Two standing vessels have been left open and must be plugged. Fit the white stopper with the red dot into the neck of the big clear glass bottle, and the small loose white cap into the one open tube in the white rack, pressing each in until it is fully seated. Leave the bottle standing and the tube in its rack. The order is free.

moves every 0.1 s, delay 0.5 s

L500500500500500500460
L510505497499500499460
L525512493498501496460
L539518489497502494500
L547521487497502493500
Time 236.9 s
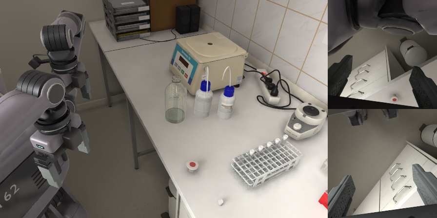C539 R447619343500600501537499593094e415576279 L437619397500600500537500593094e422582466

L551522486496502492469
L552523486496502492500
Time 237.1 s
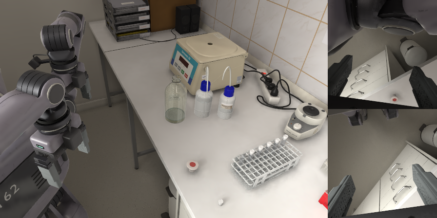C539 R447619343500600501537499593094e415576279 L437619397501600500537500593094e422582466

L552523486496502492500
L551523486496502492500
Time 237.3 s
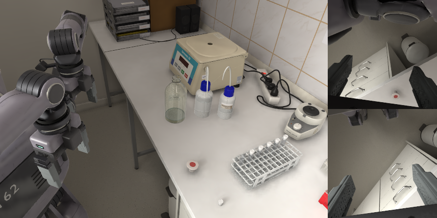C539 R447619343500600501537499593094e415576279 L443622395504600498538500593089e424582465

L551523486496502491500e520499489
L552523486496502491500e520499488
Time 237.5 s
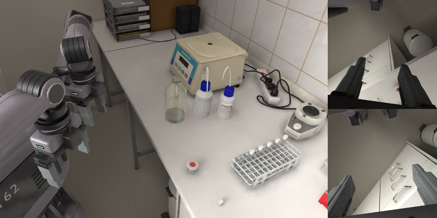C539 R447619343500600501537499593094e415576279 L454627392508600496539501592046e429581464

L552522486496502492500e522500486
L552522486496502492500e524502486
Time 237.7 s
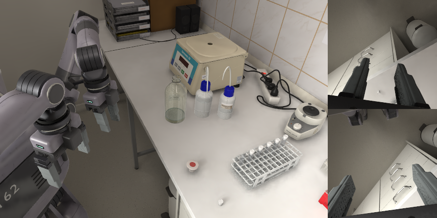C539 R447619343500600501537499593094e415576279 L465632389513599493541501591042e434581462

L552523486496502491500e525503485
L552523486496503491500e525505484
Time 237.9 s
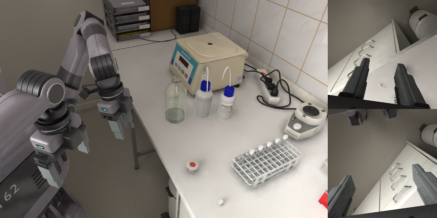C539 R447619343500600501537499593094e415576279 L475637386519598490542501591042e439581460

L552522487496503492500e529513487
L552522487496502492500e530518488
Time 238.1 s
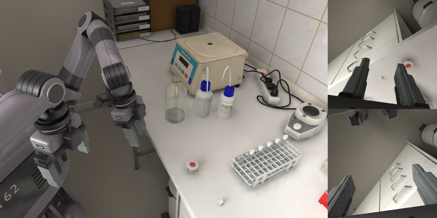C539 R447619343500600501537499593094e415576279 L486642383524596487544501590042e443581457

L552524487495501492500
L550525486495502492500e528520485
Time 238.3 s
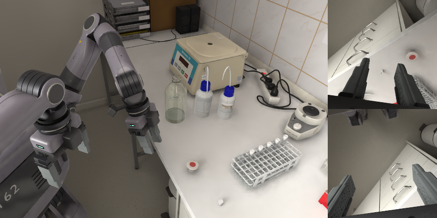C539 R447619343500600501537499593094e415576279 L497646380529594484545501589042e448581454

L548527486496502491500e528523486
L546530487496502491500e526523483
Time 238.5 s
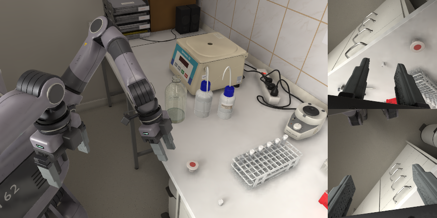C539 R447619343500600501537499593094e415576279 L507651377534592481548501588042e454582450

L540531488497501493500
L531530489498501496500
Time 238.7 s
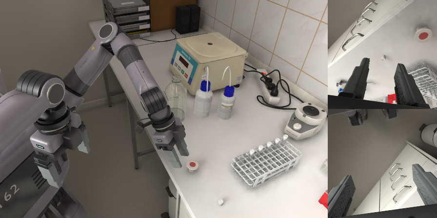C539 R447619343500600501537499593094e415576279 L518656374538590478549501587042e460586447

L522526491
L514520494
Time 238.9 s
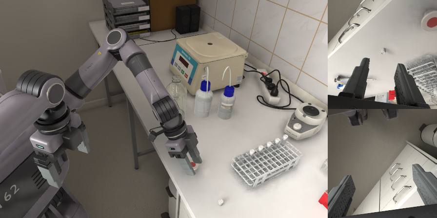C539 R447619343500600501537499593094e415576279 L528662371543587474551501586042e466590444

L508511496
hold
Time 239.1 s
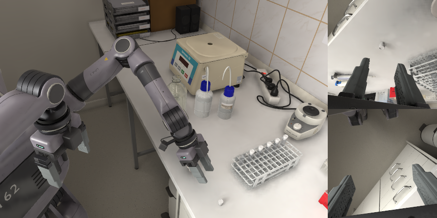C539 R447619343500600501537499593094e415576279 L537668368547583471552500585042e472595440

hold
hold
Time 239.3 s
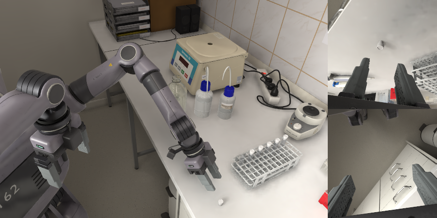C539 R447619343500600501537499593094e415576279 L543675366548582470553500585042e476598436

L500500500
L500503499
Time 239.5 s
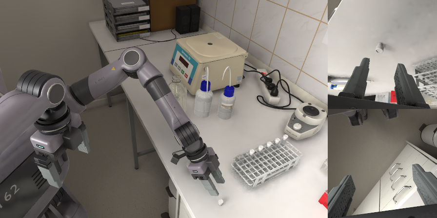C539 R447619343500600501537499593094e415576279 L546679365549582470553500585042e479601433

L501511494
L504520490
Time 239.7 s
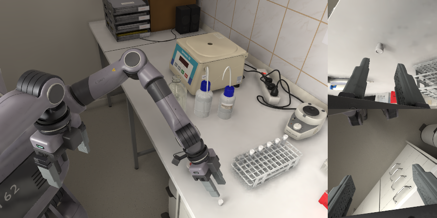C539 R447619343500600501537499593094e415576279 L546679364549582470553500585042e479602432

L508523490
L510521492
L509516494e507513491
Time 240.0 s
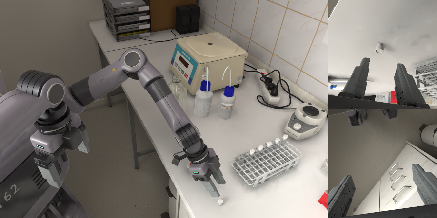C539 R447619343500600501537499593094e415576279 L546679364549582470553500585042e479602432

L506511496e505512496
L503505498e503507499
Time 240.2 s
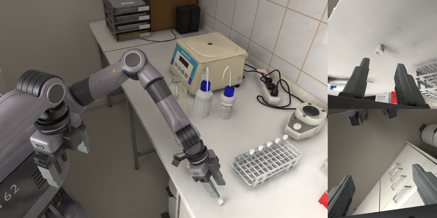C539 R447619343500600501537499593094e415576279 L546681363549582470553500585042e480602431

hold
hold
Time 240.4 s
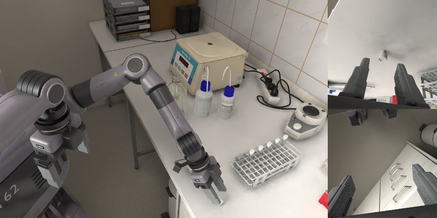C539 R447619343500600501537499593094e415576279 L548686361549582470553500585042e482605427

L500500501500499500460
L500500501500500500460
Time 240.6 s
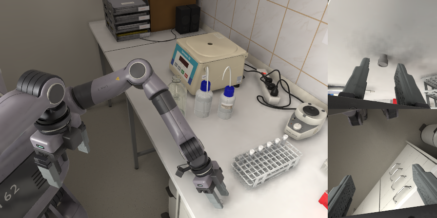C539 R447619343500600501537499593094e415576279 L550689360549582470553500585042e483607425

L500500500500500500460
hold
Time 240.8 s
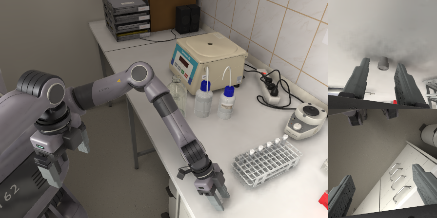C539 R447619343500600501537499593094e415576279 L550691359549582470553500585042e484609424

hold
L500500500500500500475
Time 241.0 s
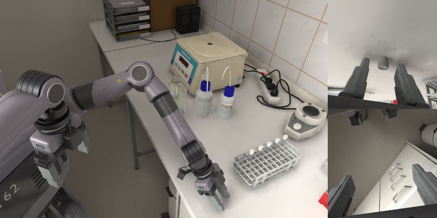C539 R447619343500600501537499593094e415576279 L550691359549582470553500585042e484609424

hold
hold
